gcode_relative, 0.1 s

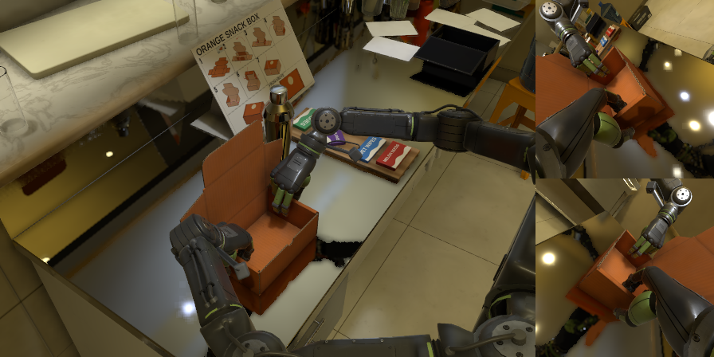R 570 -95 52, 14 13 -98, 4 99 13, 25, tips 16 25 125, 23 65 125, 7 66 125, -10 44 58, -22 41 52. L 571 115 45, 13 -1 -99, 6 100 0, 24, tips 15 -29 124, 24 -67 125, 6 -69 124, -11 -43 56, -22 -41 53. Base. Camera 115 620 911, 43 -60 -67, -82 -58 -1

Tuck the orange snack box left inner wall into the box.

T1 G91 G1 X0.0 Y0.0 Z0.0 A0.0 B0.0 C0.0 S33.7
T1 M100 (ring) 0.0 -0.5 1.0
T1 M100 (little) 0.2 -0.5 1.3
T2 G91 G1 X0.0 Y0.0 Z0.0 A0.0 B0.0 C0.0 S32.1
T2 M100 (ring) -0.3 0.2 2.5
